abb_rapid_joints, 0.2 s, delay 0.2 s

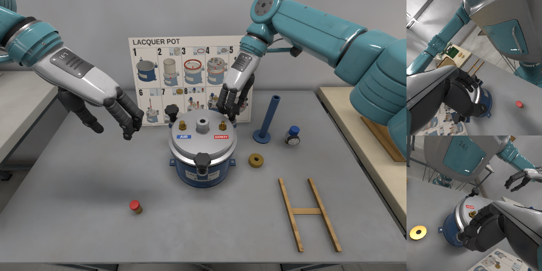R joints 102 12 -88 44 125 -99 -99, 556 -84 948, 0 0 -100, -71 71 0, 34, tips 15 21 124, 21 70 126, 4 69 126. L joints 115 58 -87 116 128 -72 -43, 400 162 1034, 0 0 -100, 18 98 0, 43, tips 16 -18 124, 22 -76 125, 4 -76 125. Torso joints 232. Base. Head 0 50. Camera 177 0 1281, 64 0 -77, 0 -100 0
T_ROB_R: MoveAbsJ [101.9,11.6,-88.1,44.2,125.5,-99.0,-98.7], vmax, fine, tool0;
T_ROB_R: g_MoveTo 33.9;
T_ROB_R: Set_thumb [14.6,20.5,124.5];
T_ROB_R: Set_index [21.1,70.0,125.9];
T_ROB_R: Set_middle [4.1,68.9,126.0];
T_ROB_L: MoveAbsJ [114.6,58.2,-86.7,115.6,127.5,-72.0,-43.2], vmax, fine, tool0;
T_ROB_L: g_MoveTo 43.0;
T_ROB_L: Set_thumb [15.5,-17.7,124.4];
T_ROB_L: Set_index [21.7,-75.8,125.1];
T_ROB_L: Set_middle [4.0,-75.6,124.7];
Set_torso [231.8];
Set_base [0.0,0.0,0.0];
Set_head [-0.1,49.9];

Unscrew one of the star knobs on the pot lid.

T_ROB_R: MoveAbsJ [102.7,26.0,-89.8,68.4,124.3,-75.0,-66.3], vmax, fine, tool0;
T_ROB_R: g_MoveTo 44.5;
T_ROB_R: Set_thumb [14.8,17.6,124.5];
T_ROB_R: Set_index [21.1,76.1,125.9];
T_ROB_R: Set_middle [4.1,77.2,125.8];
T_ROB_L: MoveAbsJ [114.7,58.2,-86.6,115.7,127.6,-72.1,-43.1], vmax, fine, tool0;
T_ROB_L: g_MoveTo 43.4;
T_ROB_L: Set_thumb [15.4,-17.8,124.4];
T_ROB_L: Set_middle [4.0,-75.7,124.8];
Set_head [-0.1,50.1];
